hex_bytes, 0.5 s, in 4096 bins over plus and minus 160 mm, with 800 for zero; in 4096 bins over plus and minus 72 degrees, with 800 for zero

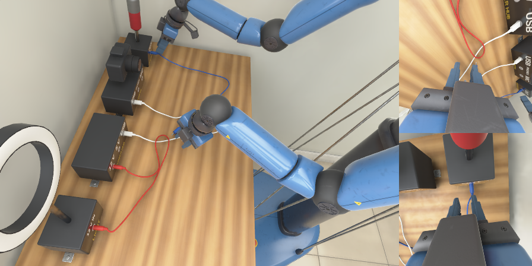R -84 643 823, -39 92 2, 4 0 100, 28. L 21 654 404, -30 93 19, -60 -34 72, 28. Base. Camera 731, 9 83 55, 99 -11 0

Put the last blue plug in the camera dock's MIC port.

64F1E275A8DD7E85F7B37800800800800800800B4C800800800
